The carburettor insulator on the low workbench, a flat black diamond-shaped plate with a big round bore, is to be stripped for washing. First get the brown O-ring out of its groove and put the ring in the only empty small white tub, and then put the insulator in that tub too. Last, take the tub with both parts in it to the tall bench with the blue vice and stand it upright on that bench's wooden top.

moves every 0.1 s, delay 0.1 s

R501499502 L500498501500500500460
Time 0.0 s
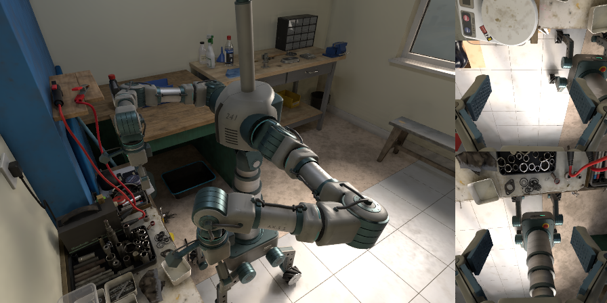C535 R426646422500600500453500588096e405602500 L491652342500600500454500589096e569610347

L499500504500500501460
R500498501 L497503508499500501460
R500498501 L492509515498500503460
L486515523497499505473
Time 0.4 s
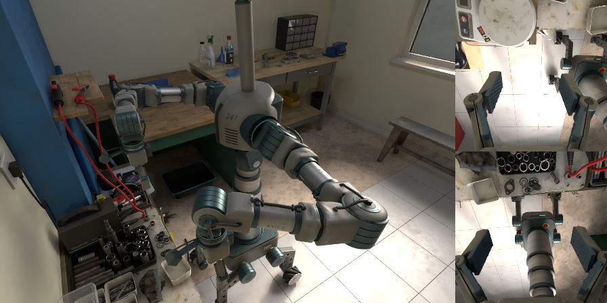C535 R426646422500600500453500588096e405602500 L490653344499600499454500589063e569610347

L482521531496499507500
L478526537496499508500
L475529541496498509500
L473531544495498510500
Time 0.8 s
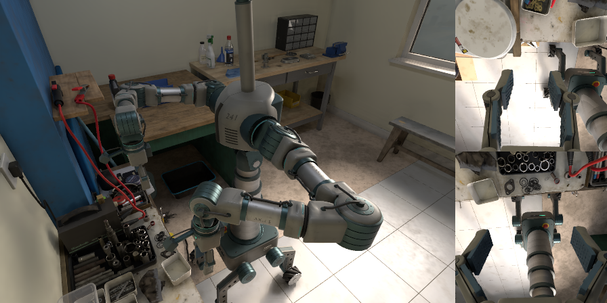C535 R426646422500600500453500588096e405602500 L481664358489599493452501588046e566610346

L474531544495499511500e467493494
L474531544495499511500
L474530544495499510500
L474531545496499510500
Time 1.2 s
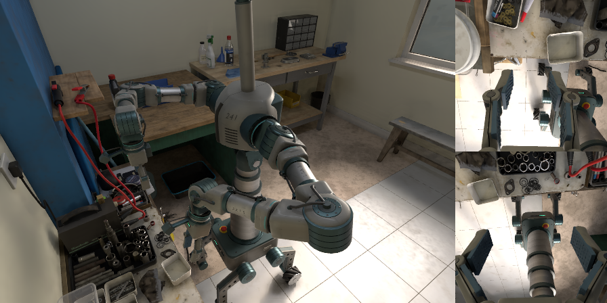C535 R426646422500600500453500588096e405602500 L470678376476596484449501586046e551607343

L474531545496499510500
L474532545495499510500e428518508
L474531545495499510500
L475531544495499510500
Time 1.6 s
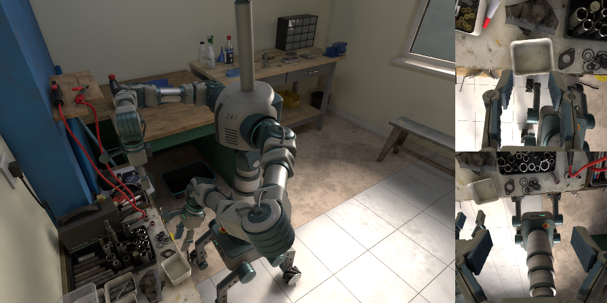C535 R426646422500600500453500588096e405602500 L458692394464590476448501585046e521612344

L478531540495499510500
L482531533495499510500e455538529
L488528524495499510500
L493523516496499508500
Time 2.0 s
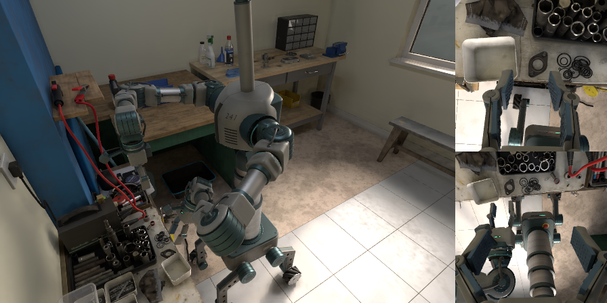C535 R426646422500600500453500588096e405602499 L449706409452582469446500584046e495628355

L497517509497499506500
L499511503497500504500
L500505500498500502500
hold
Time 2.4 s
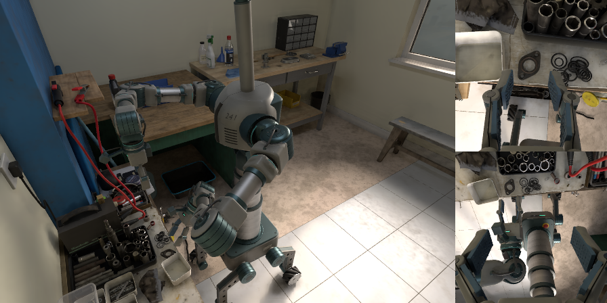C535 R426646422500600500453500588096e405602499 L448713412447577465445500584046e490638361

L501499501
hold
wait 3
L501497502
hold
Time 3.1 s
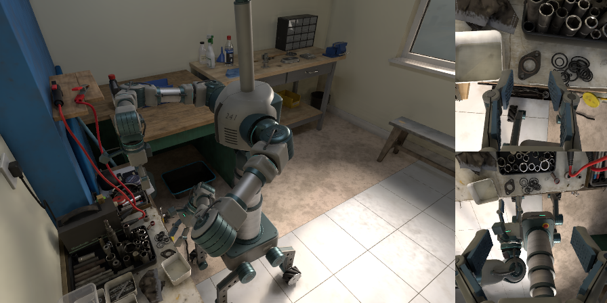C535 R426646422500600500453500588096e405602499 L448713412446577465445500584046e490638361

hold
L500499501
L498501499499500502500
L495504497497500505500e497503503
L490510494494500509500
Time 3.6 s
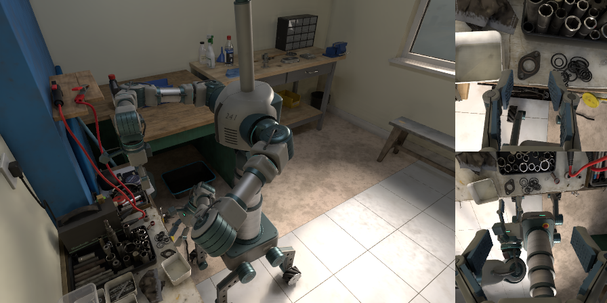C535 R426646422500600500453500588096e405602499 L448713412446576464445500584046e490639361

L486515491493500511500e503521507
L487517491493500511500e509527505
L491517493494501509500e511527505
L495513497496501506500e511521504
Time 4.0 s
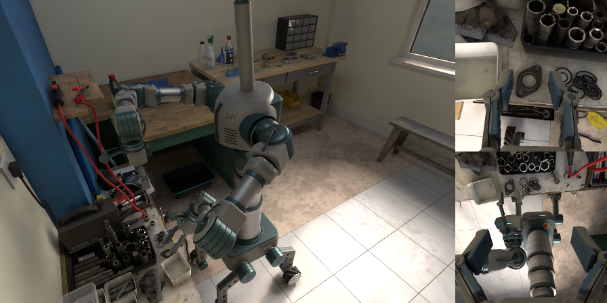C535 R426646422500600500453500588096e405602499 L442720408436564458445500583046e491646364

L498508499e509513502
L500504500
L501502501
L500500500
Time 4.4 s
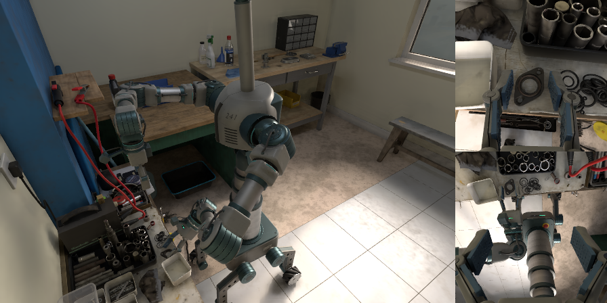C535 R426646422500600500453500588096e405602499 L441725407432559456446500584046e495653365

L500500500
hold
hold
L500498501500500500484
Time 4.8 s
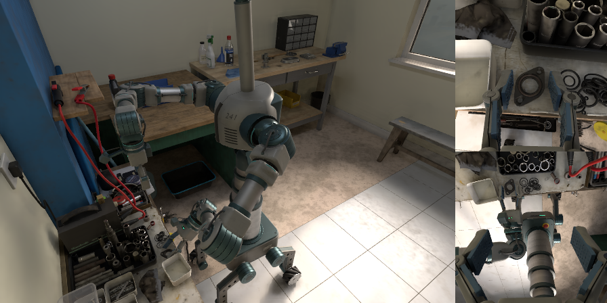C535 R426646422500600500453500588096e405602499 L441725407432559456446500584046e495653365

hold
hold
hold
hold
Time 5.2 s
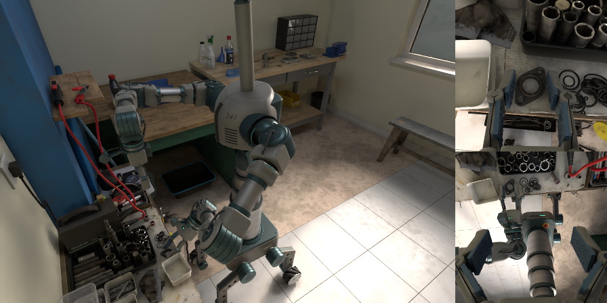C535 R426646422500600500453500588096e405602499 L441725407432559456446500584039e495653365

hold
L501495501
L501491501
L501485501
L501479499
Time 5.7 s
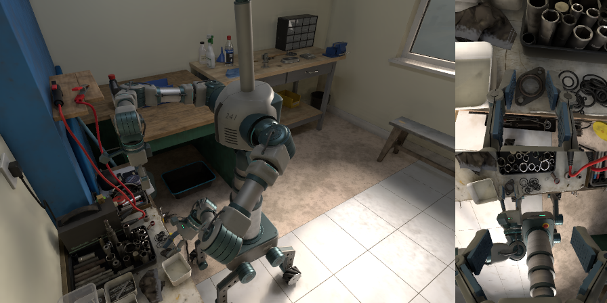C535 R426646422500600500453500588096e405602499 L441724407432559456446500584039e495652364

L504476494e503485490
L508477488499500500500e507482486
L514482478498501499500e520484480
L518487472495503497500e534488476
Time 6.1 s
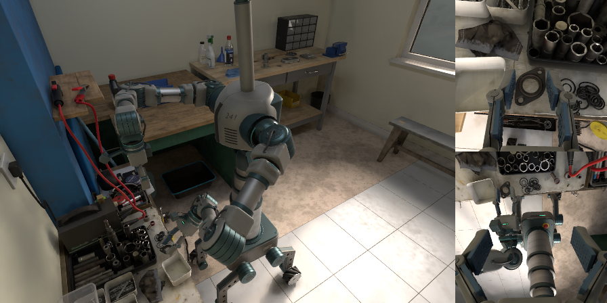C535 R426646422500600500453500588096e405602499 L443715404432559456446500584040e497646360

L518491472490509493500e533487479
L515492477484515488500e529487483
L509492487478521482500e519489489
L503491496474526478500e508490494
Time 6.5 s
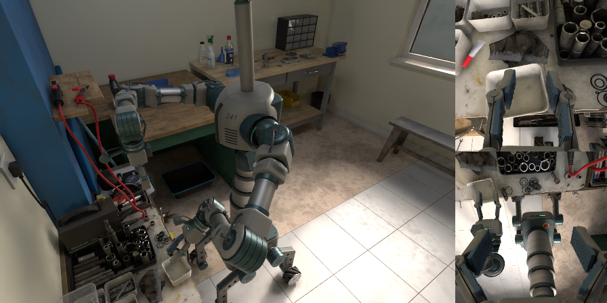C535 R426646422500600500453500588096e405602499 L450711392433560457458518589039e511641351

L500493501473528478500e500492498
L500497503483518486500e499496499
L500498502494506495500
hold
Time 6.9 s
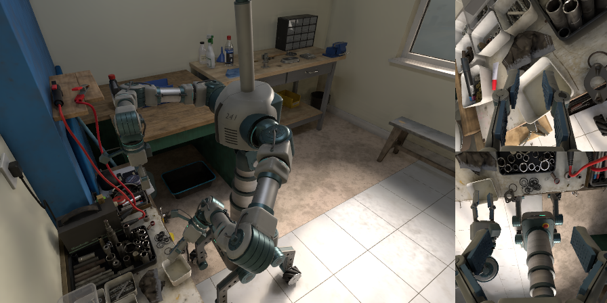C535 R426646422500600500453500588096e405602500 L451708391436565459500554584030e513637349

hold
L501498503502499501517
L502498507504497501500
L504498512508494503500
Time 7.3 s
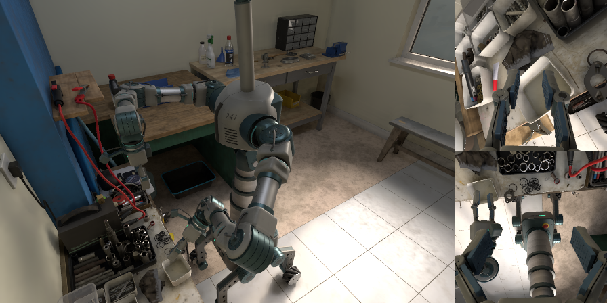C535 R426646422500600500453500588096e405602500 L451708392436565459501553585033e513638349

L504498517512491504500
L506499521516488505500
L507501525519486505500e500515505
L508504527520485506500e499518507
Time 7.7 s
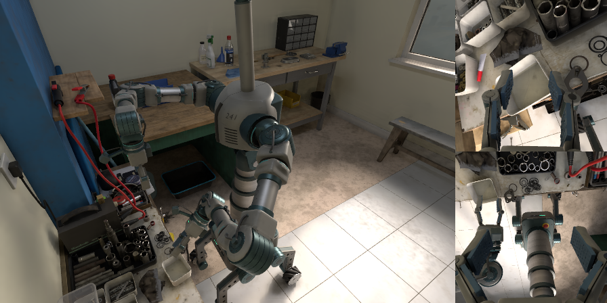C535 R426646422500600500453500588096e405602499 L452708398438569462486538592047e513642351

L508507527519485505500e500520509
L507509523517486504500e501520509
L505509519513489503500
L504507513509493502500
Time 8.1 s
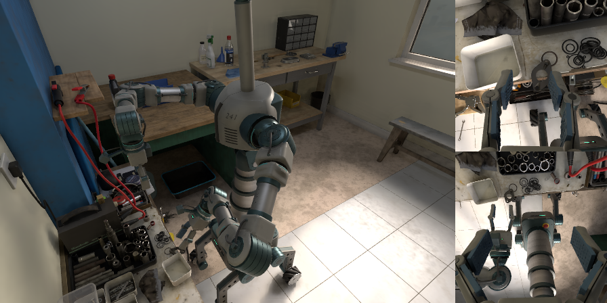C535 R426646422500600500453500588096e405602499 L455711409440574469464509593047e513651354

L502503509506496501500
L502500505502498501500
L501499502
L500499501500500500500
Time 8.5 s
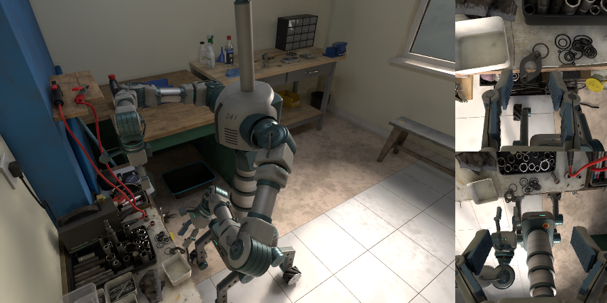C535 R426646422500600500453500588096e405602499 L456714413441575471456500590047e513655356

hold
hold
L499500500499500502500
L498502499497499505500
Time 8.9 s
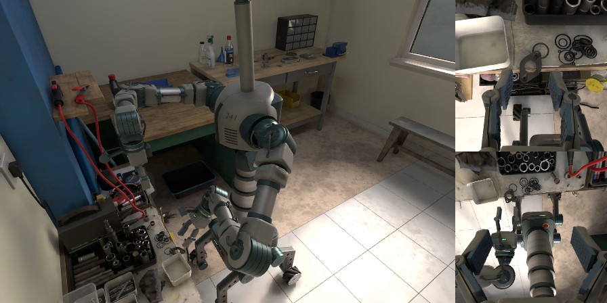C535 R426646422500600500453500588096e405602499 L456714413441575471456500590047e514655356

L495507499495498509500
L492510498494497511500
L490513496494497511500
L489515496495498510500e496511510
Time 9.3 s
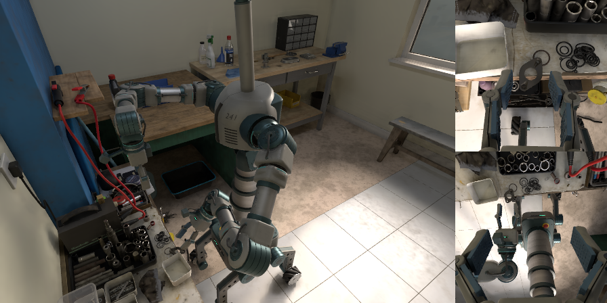C535 R426646422500600500453500588096e405602499 L454717412434566465453500589047e514660359

L491514496497499506500e496506507
L493511497498499503500e497503504
L496508498
L499505500500500500500
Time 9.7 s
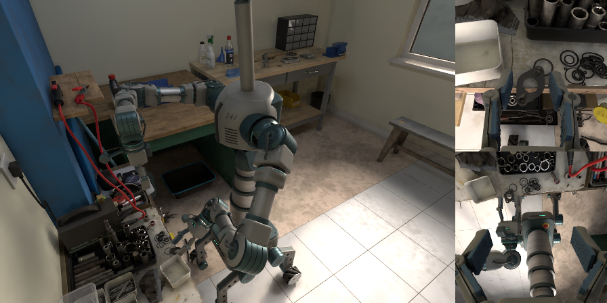C535 R426646422500600500453500588096e405602499 L449724409428557460451500587047e512663362

L500502501
L500501501
hold
L501500501
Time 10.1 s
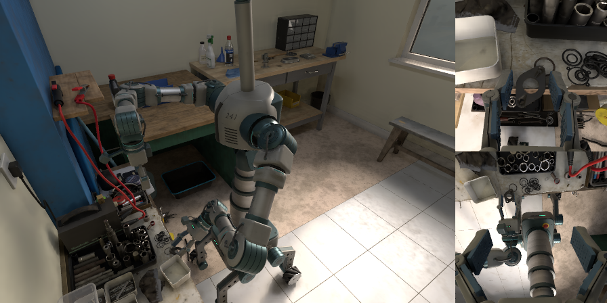C535 R426646422500600500453500588096e405602499 L449726409428557460451500587047e512664363

hold
hold
L501499501500500500483
hold
hold
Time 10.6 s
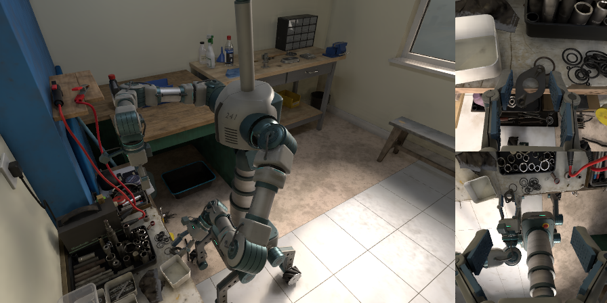C535 R426646422500600500453500588096e405602499 L449726409428557460451500587046e512664363

hold
hold
hold
R501500501500500500460 L500497501
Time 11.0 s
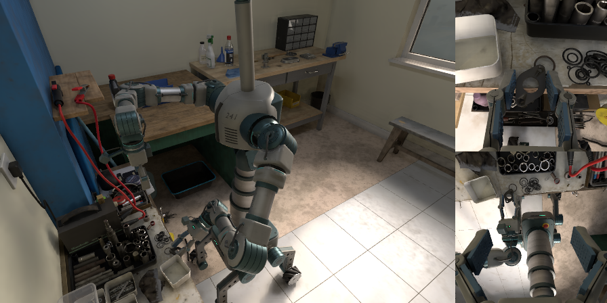C535 R426646422500600500453500588096e405602499 L449726409428557460451500587039e512664363

R502504501499499501460 L500494501
R504510500498499503460 L499487501
R506517498497499505460 L500479501
R508526497497498506460 L500473500e497488492
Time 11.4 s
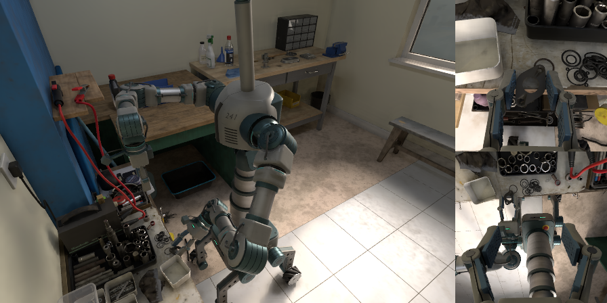C535 R427649422498600499453500588067e405603499 L449724409428557460451500587039e513663362

R510533496496497508478 L499470498
R511536495495496509500 L499473492500500499500
R512537495494496509500 L500479482
R512537495494496509500 L503488470501500498500e520475479
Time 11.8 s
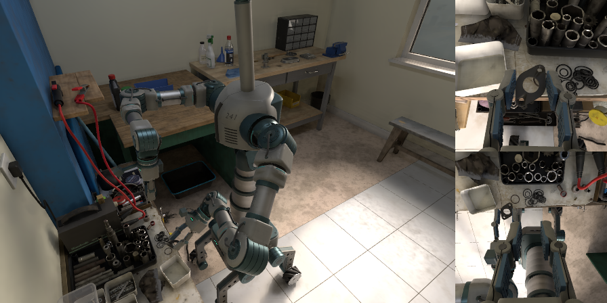C535 R430663420487599493449499586024e406609497 L449712407429558460451500587039e513658358

R511538495494496508500 L506494459501501497500e530469476
R511539495494496508500 L510497453502501496500e540467476
R512539495493496509500 L515498450502501496500e546467480
R512538495493496509500 L520498450502500496500e549467484
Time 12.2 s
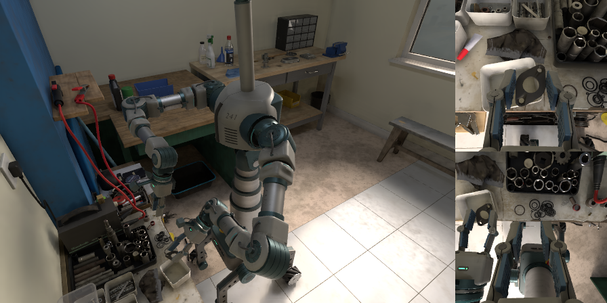C535 R435681417475595483444500583024e407617493 L451709391431562462452500588039e526645349

R512538495493496509500 L523498450502500496500e550468489
R512538496493497508500 L522498455502501496500
R511537496494497508500 L519498463502501496500
R509534496494496507500 L515497473
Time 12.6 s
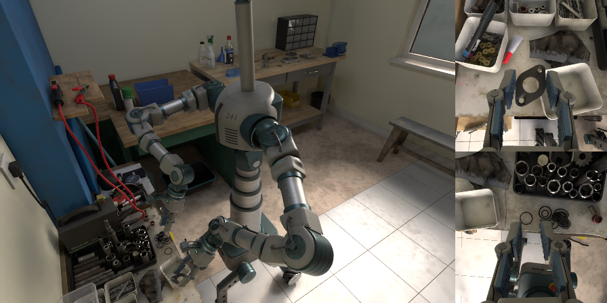C535 R440698414464589472440500580024e411627488 L460709370435567465453500588039e547632344

R508529497495497506500 L510498482500500499500
R506521499496498505500 L505498491500499499500
R504513500497499503500
R501507500498499502500
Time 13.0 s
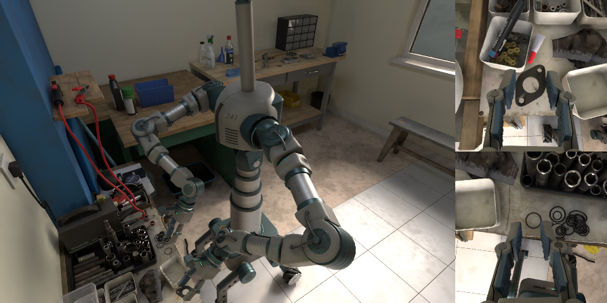C535 R444711412457583465436500577024e415635484 L465709361436569466453500588039e556628344

hold
hold
R501498502
hold
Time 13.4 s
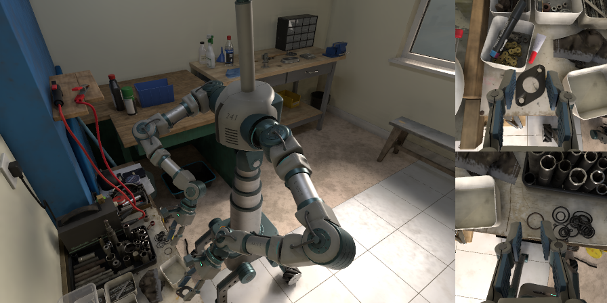C535 R444713411456582463435500576024e416637484 L465709361437569466452500588039e556628344

R500500500500500500488
R498501498499500501500
R497504496497500503500
R495508493495500506500
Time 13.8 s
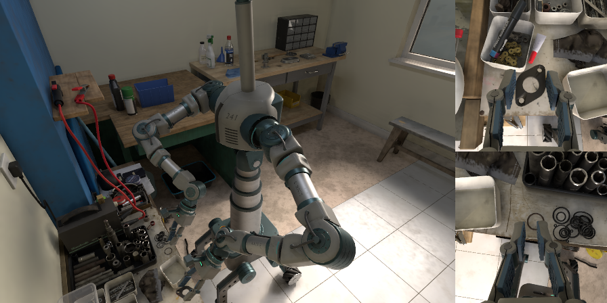C535 R444714411456581462435500576012e416637483 L465709361437569466452500588039e556628344

R494512492495500506500
R495515493495500505500
R497515495496500504500
R499512498
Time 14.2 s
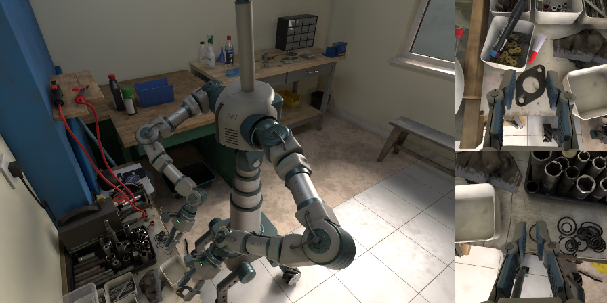C535 R441720407449575457436500577012e419642482 L465709361437569466452500588039e556628344

R500509501
R500506502
R500504501
hold
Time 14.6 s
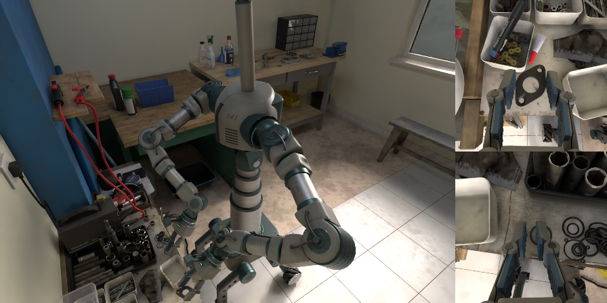C535 R441724407448573456436500577012e421645481 L465709361437569466453500588039e556628344

R501500501
R501500501
hold
hold
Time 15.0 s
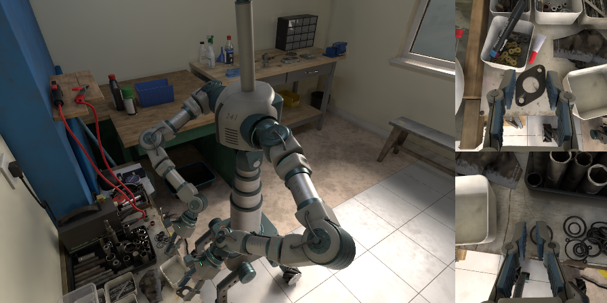C535 R441725407448573456436500577012e421646481 L465709361437569466452500588039e556628344

R500499501500500500488
hold
hold
hold
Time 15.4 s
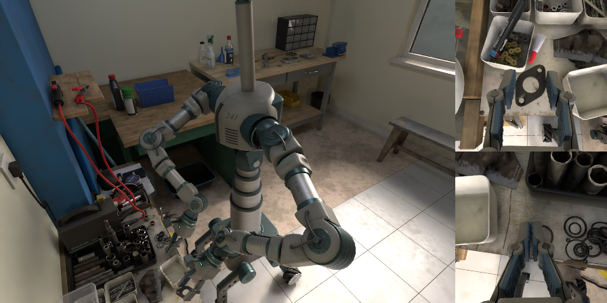C535 R441725407448573456436500577000e421646481 L465709361437569466452500588039e556628344

R500500501
R500497501
R500494501
R500489501
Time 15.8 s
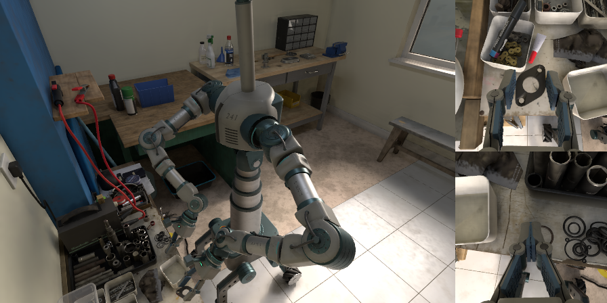C535 R441725407448573456436500577000e421645481 L465709361437569466453500588039e556628344

R500488501
R500490501
hold
hold
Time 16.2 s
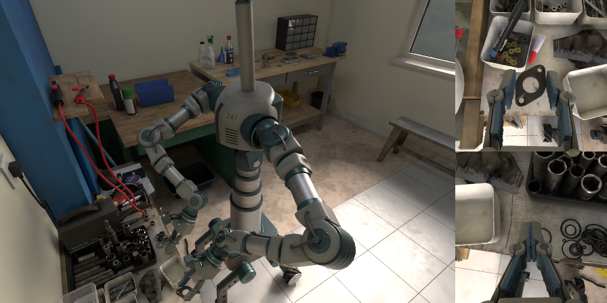C535 R441721407448573456436500576000e420643481 L465709361437569466452500588039e556628344

R501500501500500500512
R501502502
R501505502
R501507502
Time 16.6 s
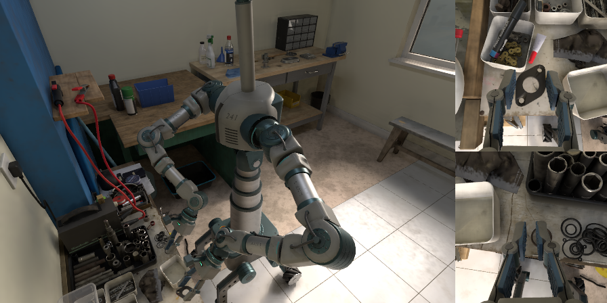C535 R441722407448573456436500577012e420643481 L465709361437569466452500588039e556628344

R501506502
R501505502
R501503502
R500501501
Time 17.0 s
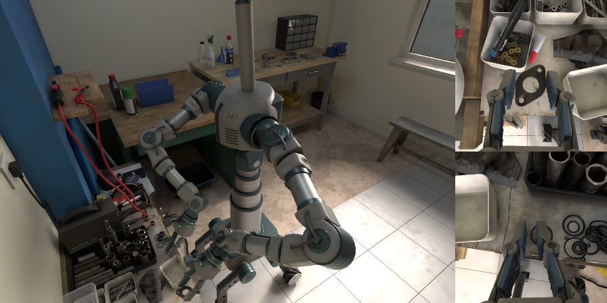C535 R442725407448573456436500577012e421645481 L465709361437569466452500588039e556628344

R500500501
R500500501
hold
R500500501500500500488
hold
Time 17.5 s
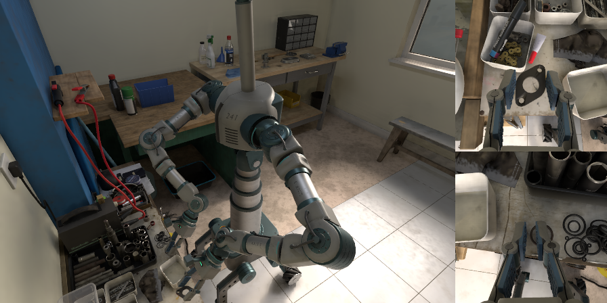C535 R442726407448573456436500576012e421646481 L465709361437569466452500588039e556628344

hold
hold
hold
hold
